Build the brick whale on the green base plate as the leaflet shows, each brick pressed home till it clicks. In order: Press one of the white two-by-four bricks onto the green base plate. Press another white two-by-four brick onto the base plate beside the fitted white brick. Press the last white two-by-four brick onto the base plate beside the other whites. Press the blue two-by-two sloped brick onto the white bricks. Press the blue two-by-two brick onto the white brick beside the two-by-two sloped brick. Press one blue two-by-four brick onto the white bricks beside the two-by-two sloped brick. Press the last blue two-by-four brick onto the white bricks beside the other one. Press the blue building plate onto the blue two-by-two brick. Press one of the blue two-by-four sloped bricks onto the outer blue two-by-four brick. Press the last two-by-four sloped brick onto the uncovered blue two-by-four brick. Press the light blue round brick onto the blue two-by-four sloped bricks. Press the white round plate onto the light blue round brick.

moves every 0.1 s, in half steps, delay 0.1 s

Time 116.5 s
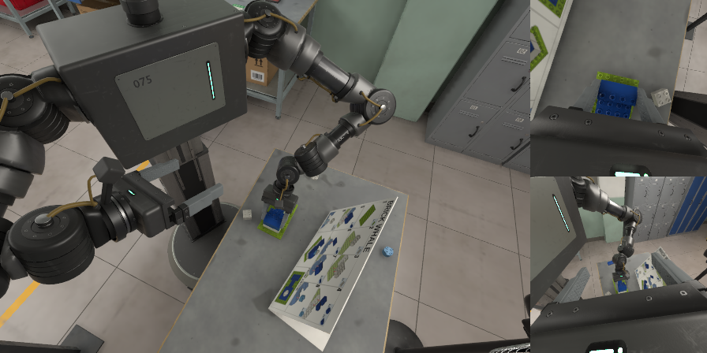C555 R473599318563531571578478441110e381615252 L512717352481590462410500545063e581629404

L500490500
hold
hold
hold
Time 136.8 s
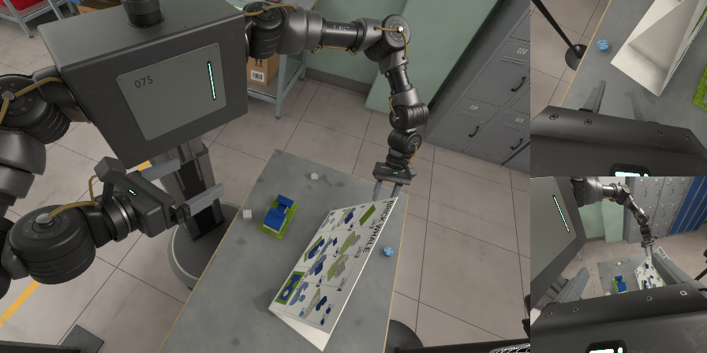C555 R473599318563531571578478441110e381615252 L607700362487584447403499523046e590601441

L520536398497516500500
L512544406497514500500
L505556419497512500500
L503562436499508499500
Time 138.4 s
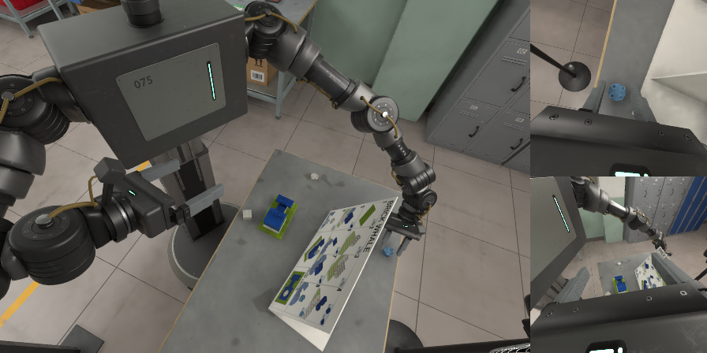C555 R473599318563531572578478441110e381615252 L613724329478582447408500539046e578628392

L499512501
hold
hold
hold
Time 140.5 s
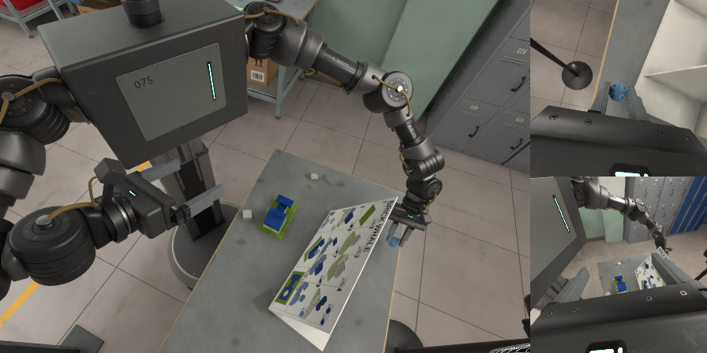C555 R473599318562531572578478441110e381615252 L614712335479582447407501537030e588615406

L488448591500490503500
L475462598499490501500
L457474600499492501500
L439476591499494501500
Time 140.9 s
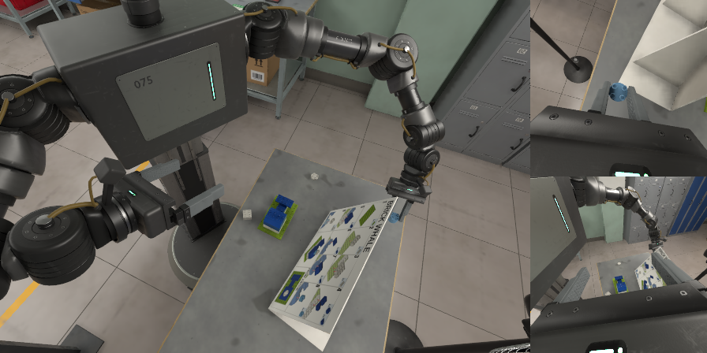C555 R473599318562531572578478442110e381615252 L612700352482582445405500531030e591604430

L417480576499496501500
L402480559
L392484541
L387488525
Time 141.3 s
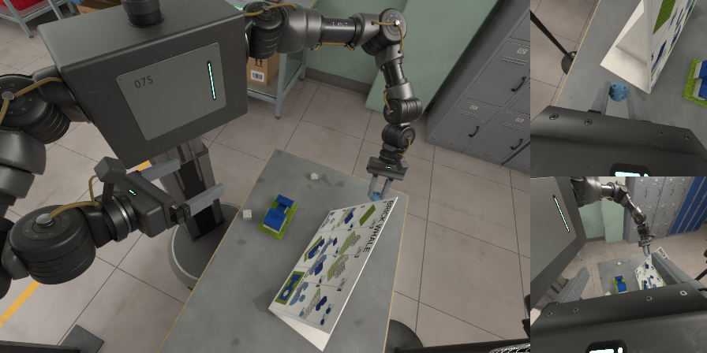C555 R473599318562531572578478442110e381615252 L597696368485581444404501527030e587598452

L383492513501502501500
L381494503501504501500
L381496494501506501500
L384500489501508501500
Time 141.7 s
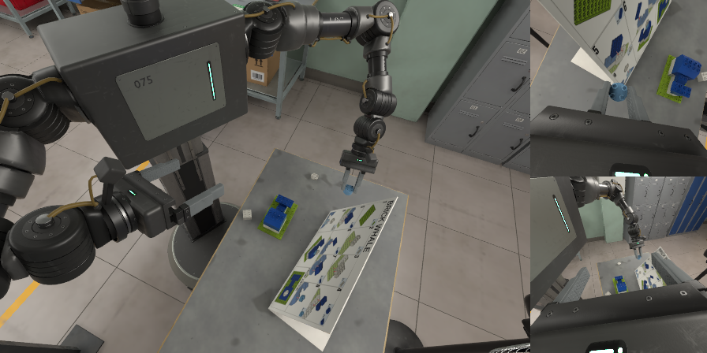C555 R473599318562531572578478442110e381615252 L573694371484582444404500528030e584598459

L385504482500508500500e510522466
L385506476500508500500e514528450
L386510472500508500500e515538437
L386514469501510501500
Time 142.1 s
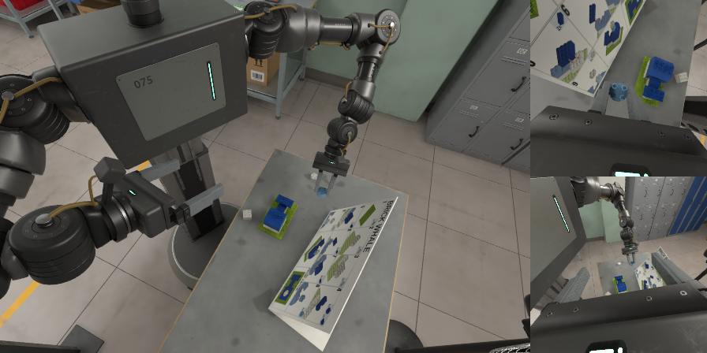C555 R473599318562531572578478442110e381615252 L550694368481582446406500533030e586602453

L392518466500510500500
L399520464500510500500
L412522468500510500500
L427524469500508500500
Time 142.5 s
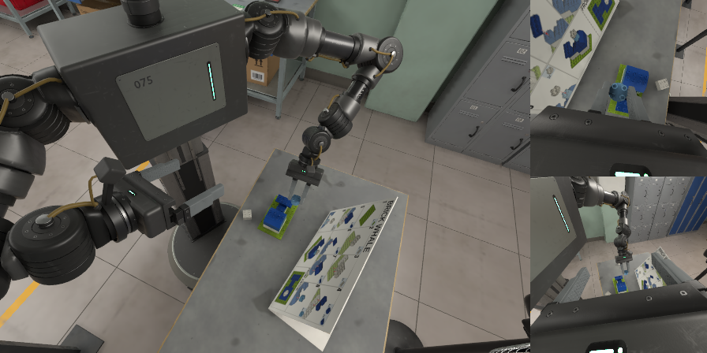C555 R473599318563531572578478441110e381615252 L528698361477582447408500539030e588613437

L446526476500506500500
L460530481499506501500e488536458
L476534488
L486534495500504500500
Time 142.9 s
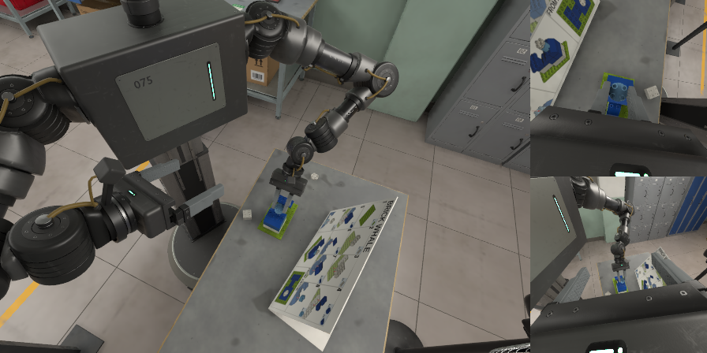C555 R473599318563531572578478441110e381615252 L516703356475582449410500544030e585623425

L494528500
L500518500500500500500
L500508500
L500502500
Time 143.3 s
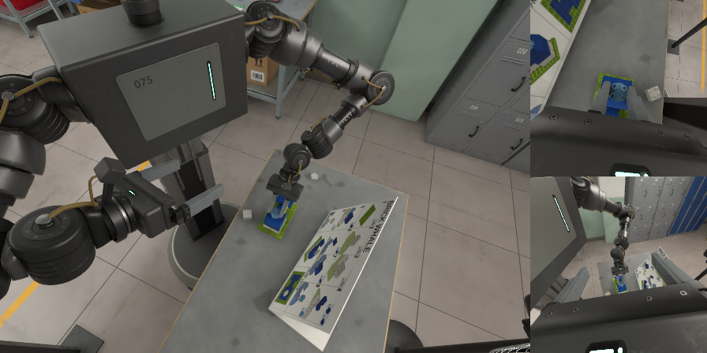C555 R473599318563531572578478441110e381615252 L514709355474582449411500545030e584627423

hold
hold
L500502500
L501506499500498500500
L500508500
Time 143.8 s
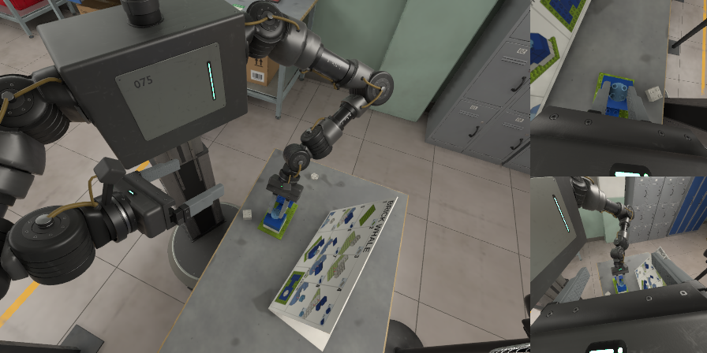C555 R473599318563531572578478441110e381615252 L514709355474582449411500545030e584628424

L500506500
hold
L500502500
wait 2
L499508499501500499500
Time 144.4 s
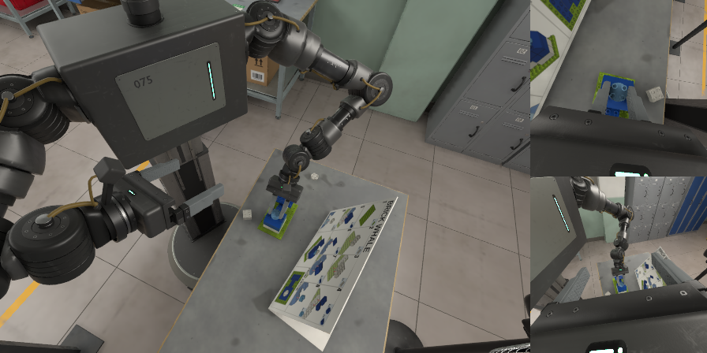C555 R473599318563531572578478441110e381615252 L514710355474582449410500544030e583628424

L499514499
L497520497504500498500
L498522496
L498524496
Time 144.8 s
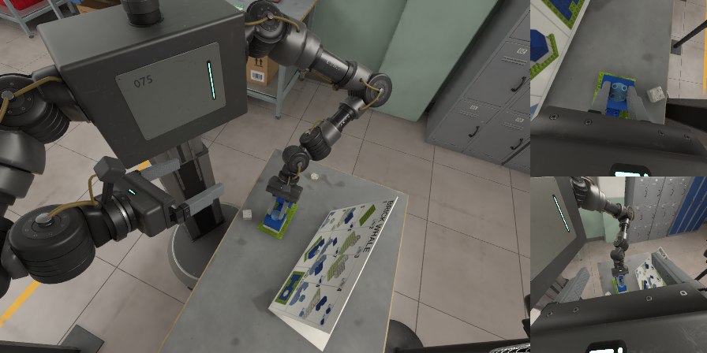C555 R473599319562531572578478442110e381615252 L514711355475582449410500544030e583629423

hold
L499514499
L500504500500502500500
L500496500
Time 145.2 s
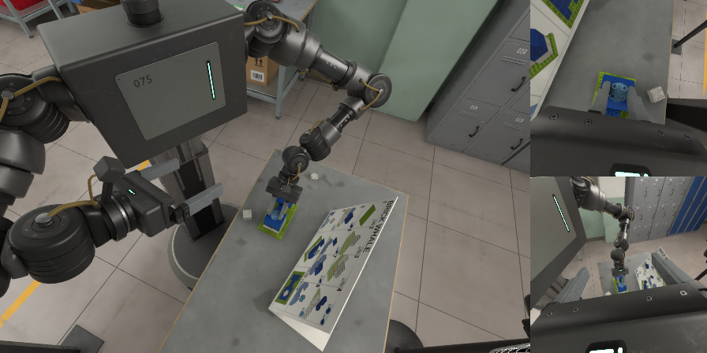C555 R473599318563531572578478441110e381615252 L514712355475583449410500544030e583629423

L500490500499500501500
L500488500
hold
hold
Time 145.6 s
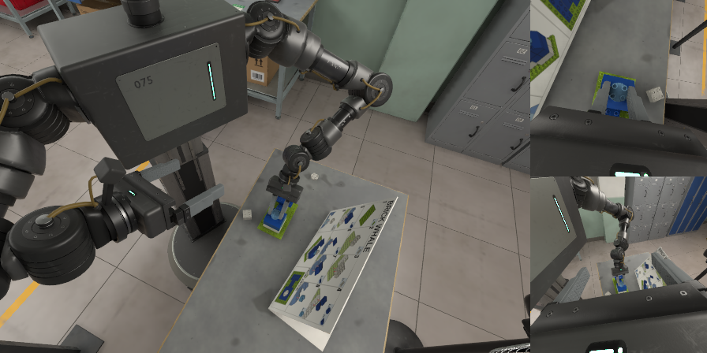C555 R473599318563531571578478441110e381615252 L514710355474582449410500544030e583629424

L500500500
hold
L500502500
L499508501
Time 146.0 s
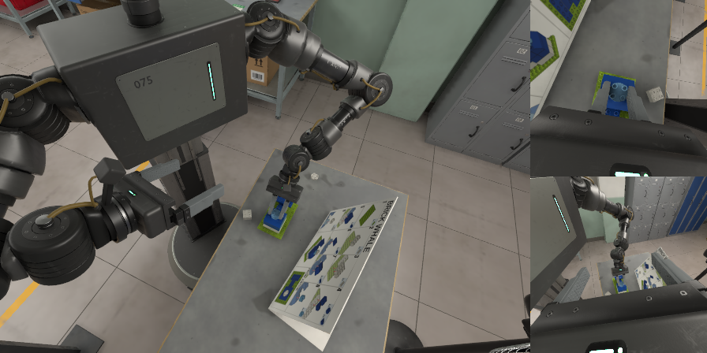C555 R473599318563531572578478441110e381615252 L514710355474582449410500544030e583629424

L499510501500500500510
hold
hold
hold
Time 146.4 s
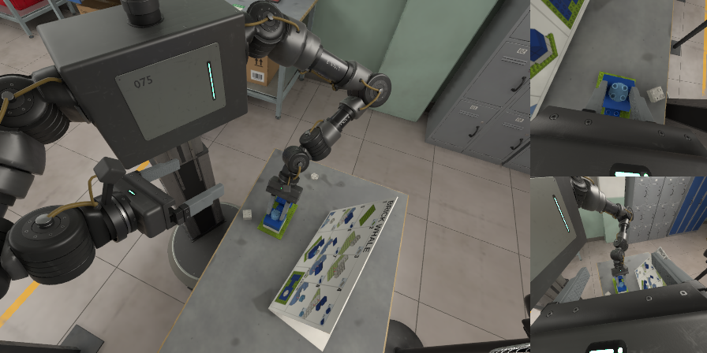C555 R473599318563531572578478441110e381615252 L514712355474582449410500544040e583629424

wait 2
L500492500
L501482501
L504470504501492499500
L510462510501484499506
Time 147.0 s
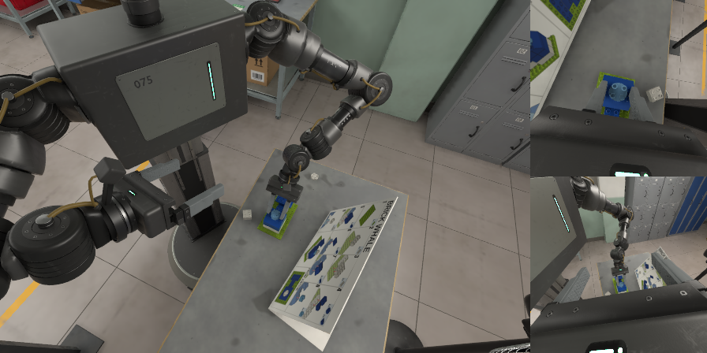C555 R473599318563531572578478441110e381615252 L514709355475582449410500544040e583628424

L520466519503472500500e506484522
L529476530504464498500e501490537
L538488544506460497500
L545496554504460498500
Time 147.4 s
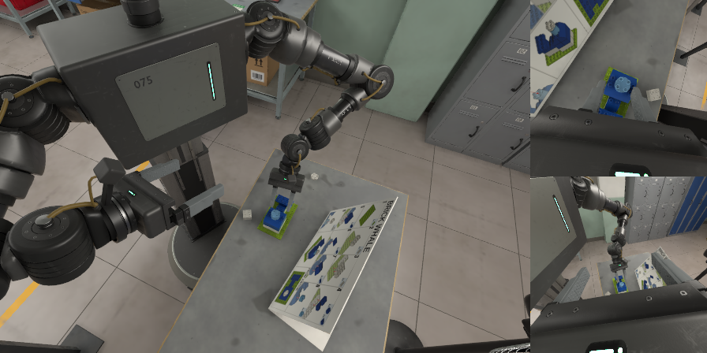C555 R473599318563531572578478441110e381615252 L519703360486584447403500525046e584626429

L554500565506458500500
L560502574506458500500
L563502579504460498500
L566502582503460500500
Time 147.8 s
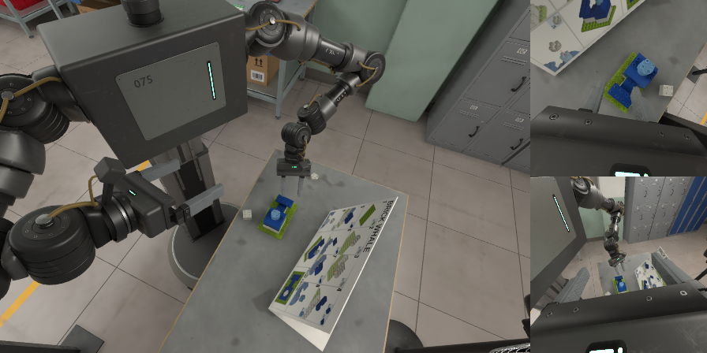C555 R473599318562531572578478441110e381615252 L530703373502586449400499496046e581624446

L566502582503460500500
L566506582504458501500
L564518581506458500500e491468544
L563530579504458501500e495474528
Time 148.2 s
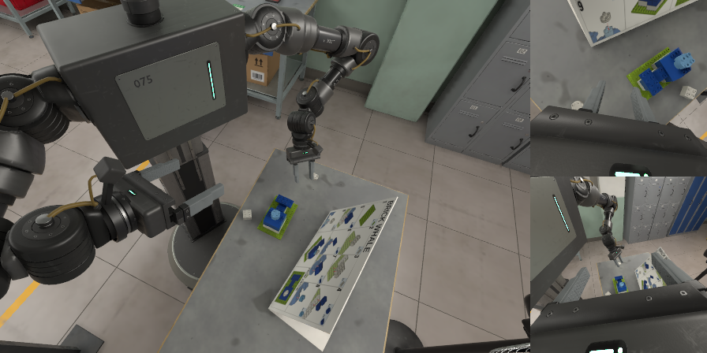C555 R473599318563531572578478441110e381615252 L543704390515587454405499467046e578617462

L555548572504460501500
L550560564504460501500
L538566553506460503500
L532558542506460503500
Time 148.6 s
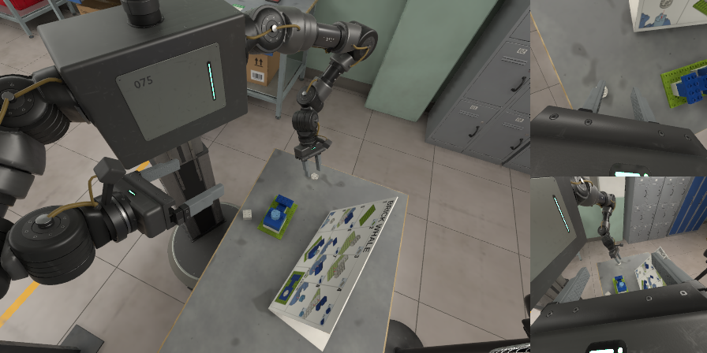C555 R473599318563531572578478441110e381615252 L554714405527589462419500442046e577614466

L520540528504468501500
L513524518501476501500
L506512508501488501500
hold
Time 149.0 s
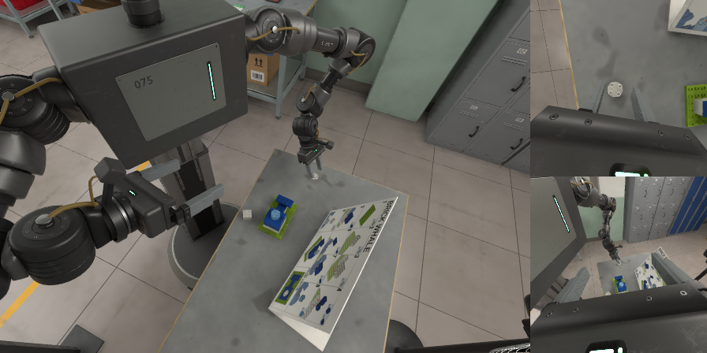C555 R473599318563531572578478441110e381615252 L558722410532590470432500426046e576619465

hold
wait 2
L501510499
L504522498500498500500
L503530500
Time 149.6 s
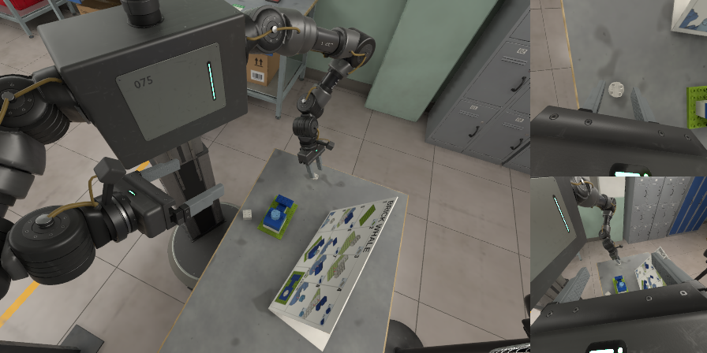C555 R473599318563531572578478441110e381615252 L558723410532590471433500426046e576619464

L500530500
L500522500
L500512500
hold
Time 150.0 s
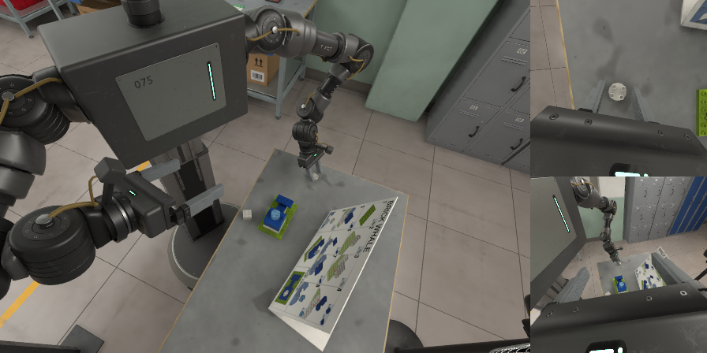C555 R473599318563531572578478441110e381615252 L559728410532590471433500425046e575623462

hold
L500500500500500500460
L500500500500500500460
L500500500500500500460
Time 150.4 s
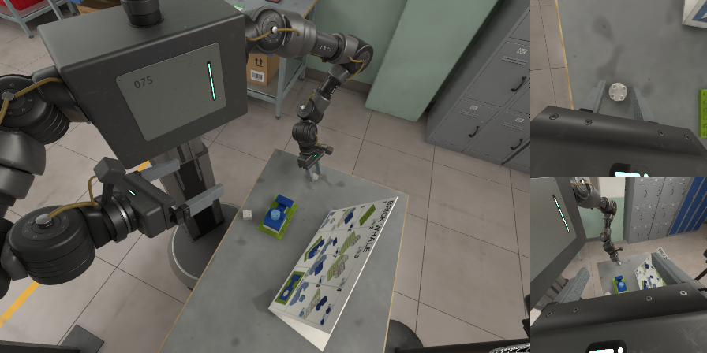C555 R473599318563531572578478441110e381615252 L559729410532590471433500425038e575623462

L500498500500500500469
hold
hold
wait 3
L500492500
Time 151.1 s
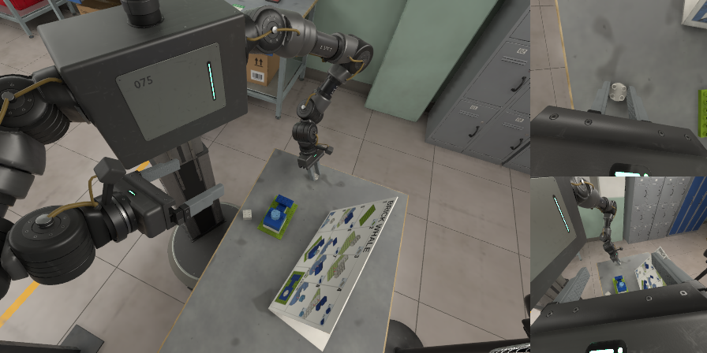C555 R473599318563531572578478441110e381615252 L559729410532590471433500425030e575623462

L499482499500502500500
L500462494500506500500
L497444489500510500500
L497422477500520500500
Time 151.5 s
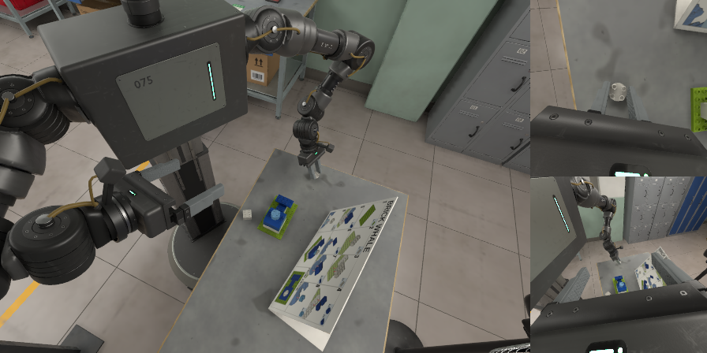C555 R473599318563531572578478441110e381615252 L559724409532590470431500427030e576620463

L492410465500530500500
L489410456500536500500
L486420451499538501500
L480438448499540501500
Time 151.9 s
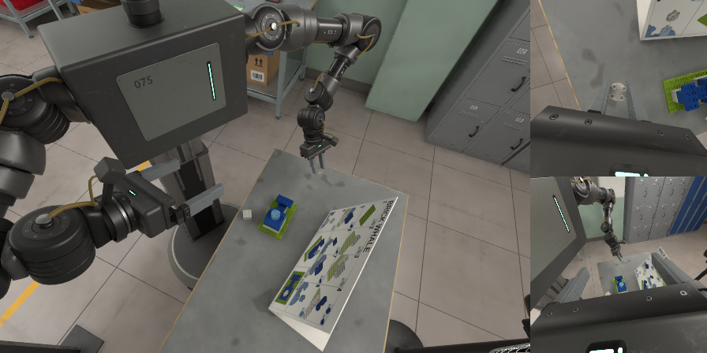C555 R473599318563531572578478441110e381615252 L557706402525590464418500443030e578608468

L477456445500542500500
L473476441500542500500
L467488439500540500500
L462496436500540500500e523524441
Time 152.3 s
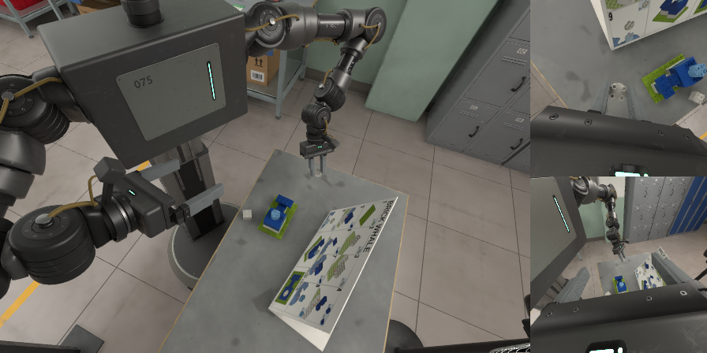C555 R473599318563531572578478441110e381615252 L552698391514590458405500469030e579603467

L455496435500540500500
L447498431501540501500
L437500429501542501500
L432502429500540500500
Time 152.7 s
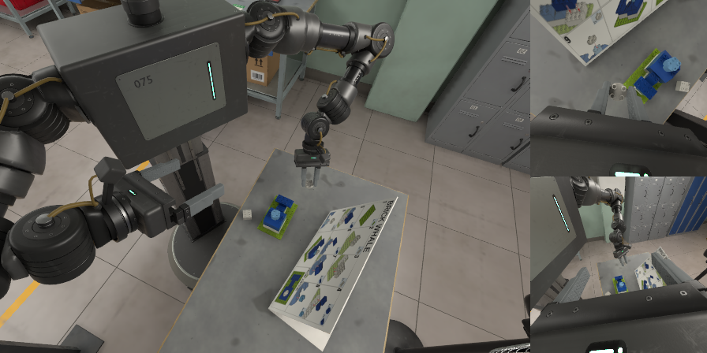C555 R473599318563531571578478441110e381615252 L542698377501590456400500497030e584609454

L425504431500540500500
L419506434500540500500
L416506437500540500500e503532373
L421512447500536500500
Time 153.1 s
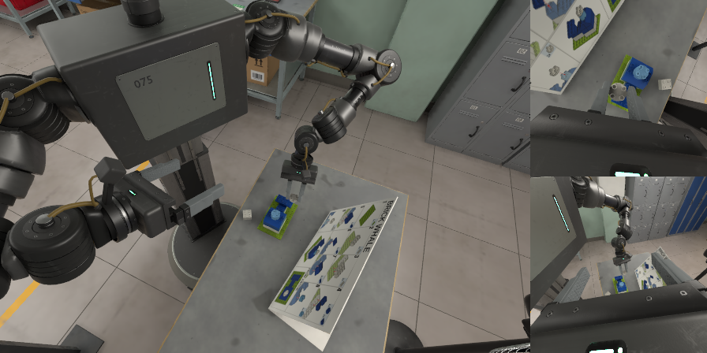C555 R473599318563531571578478441110e381615252 L527699363489590458403500525030e587617432

L432518458501532501500
L453526474501522501500
L474530486500512500500
L489526497
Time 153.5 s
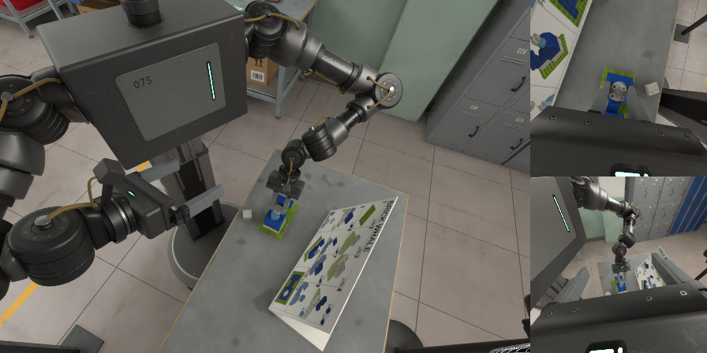C555 R473599318563531572578478441110e381615252 L515703355481590461410500544030e585623412

L497516500499502501500
L500508500
hold
hold
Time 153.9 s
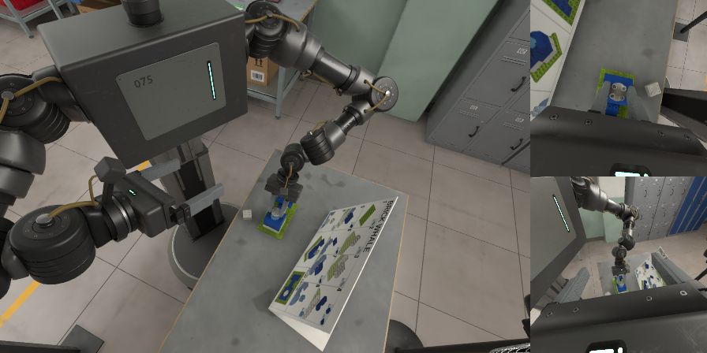C555 R473599318563531572578478441110e381615252 L514706355480590461411499545030e584627413

hold
hold
L499504501492498506500
L497506500485496510500
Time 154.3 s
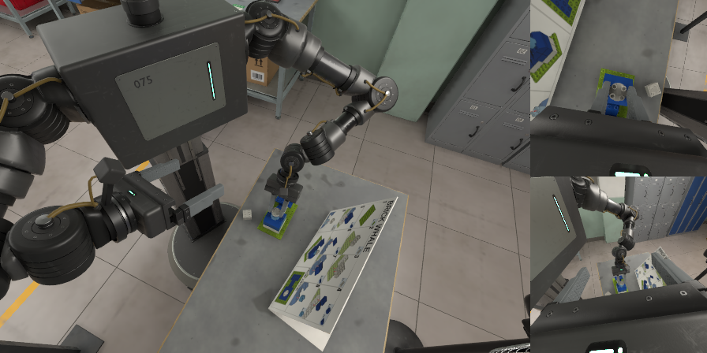C555 R473599318563531572578478441110e381615252 L514706355480590461411499545030e584627413

L499508501486498509500
L501506501
hold
hold
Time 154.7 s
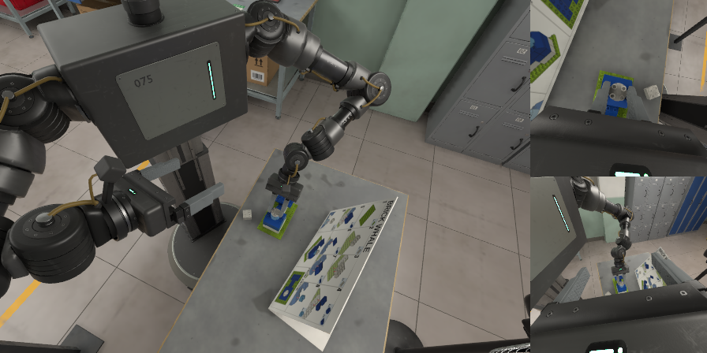C555 R473599319563531571578478442110e381615252 L514707355476585454410498544030e582630423

L500502497
hold
hold
hold
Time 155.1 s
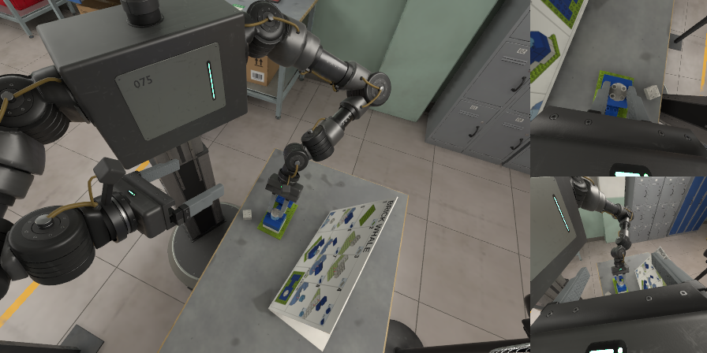C555 R473599318563531572578478441110e381615252 L514707355476586454410498544030e582630424

L500502497
hold
hold
L498508496
L498514496501498499500
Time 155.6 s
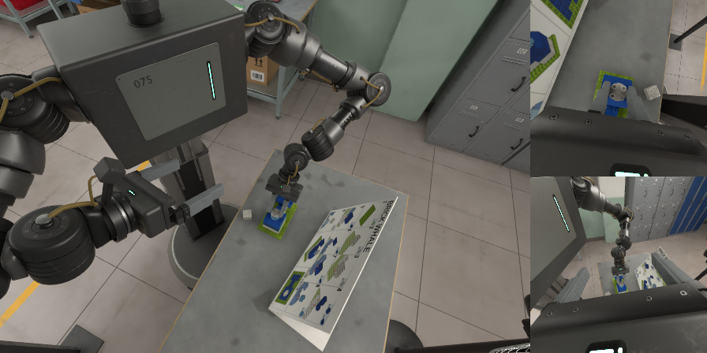C555 R473599318563531572578478441110e381615252 L514707355476586454410498544030e582630423

L498520496
L498522496
L498524496503500500500
hold
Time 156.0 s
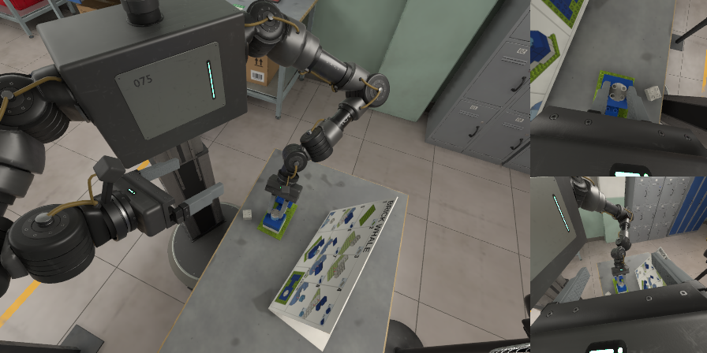C555 R473599319563531572578478442110e381615252 L514708355477586454410499543031e582631423

L500516497
L501508499501502501500
L501500499
L500492500
